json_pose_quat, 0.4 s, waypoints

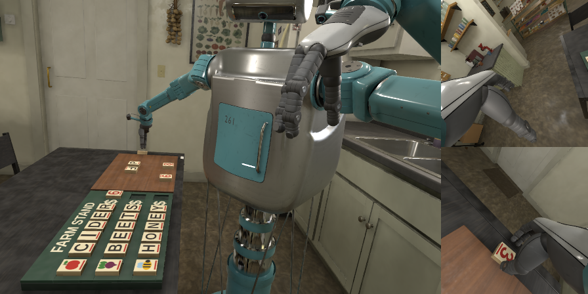R -10 -818 798, 15 19 -97, -50 -83 -24, 50, tips 15 14 124, 21 80 125, 4 79 125. L 387 339 1183, 0 0 -100, -100 0 0, 96, tips 15 12 123, 21 -106 124, 4 -106 125. Base. Camera 709 509 1234, -68 -69 -27, -73 68 9
{"right": {"position": [-0.010, -0.818, 0.798], "rotation": [0.113, -0.956, 0.266, -0.046], "gripper": 0.050, "thumb": [0.015, 0.014, 0.124], "index": [0.021, 0.080, 0.125], "middle": [0.004, 0.079, 0.125]}, "left": {"position": [0.387, 0.339, 1.183], "rotation": [0.000, 0.707, -0.707, 0.000], "gripper": 0.096, "thumb": [0.015, 0.012, 0.123], "index": [0.021, -0.106, 0.124], "middle": [0.004, -0.106, 0.125]}, "base": [0.000, 0.000, 0.000]}

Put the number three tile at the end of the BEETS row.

{"right": {"position": [-0.010, -0.815, 0.781], "rotation": [0.117, -0.954, 0.271, -0.048], "thumb": [0.015, 0.016, 0.124], "index": [0.021, 0.078, 0.125], "middle": [0.004, 0.078, 0.125]}}
